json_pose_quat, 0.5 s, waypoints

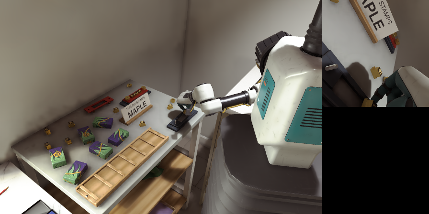R 243 -469 905, -20 -39 -90, 87 -49 2, 7, tips 15 32 123, 16 62 125, 7 45 63, -10 43 56, -22 42 51. Base. Camera 288 584 1654, 6 -81 -58, -99 -11 4
{"arm": {"position": [0.243, -0.469, 0.905], "rotation": [0.123, 0.843, 0.488, -0.189], "gripper": 0.007, "thumb": [0.015, 0.032, 0.123], "index": [0.016, 0.062, 0.125], "middle": [0.007, 0.045, 0.063], "ring": [-0.010, 0.043, 0.056], "little": [-0.022, 0.042, 0.051]}, "base": [0.000, 0.000, 0.000]}

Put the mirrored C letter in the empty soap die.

{"arm": {"position": [0.242, -0.471, 0.895], "gripper": 0.000, "thumb": [0.017, 0.046, 0.119], "index": [0.018, 0.047, 0.120], "middle": [0.007, 0.045, 0.062], "little": [-0.021, 0.041, 0.051]}}
